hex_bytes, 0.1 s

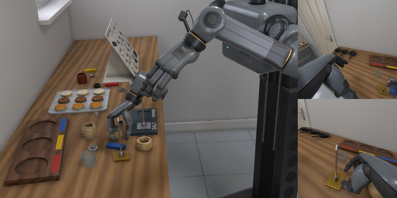R -144 696 1238, 5 89 -45, -99 0 -11, 15, tips 17 25 123, 25 68 125, 6 44 75, -13 40 67. L 13 405 1021, -29 89 35, 70 -5 71, 96, tips 17 13 122, 29 -106 123, 6 -107 125, -18 -107 121. Base. Camera 1610, -2 41 91, 100 6 0

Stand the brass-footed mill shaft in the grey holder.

7FF8048027FA800809D94800800800800800800800800800800800800800800800800800800000800800800800800800800800800800800800800800800
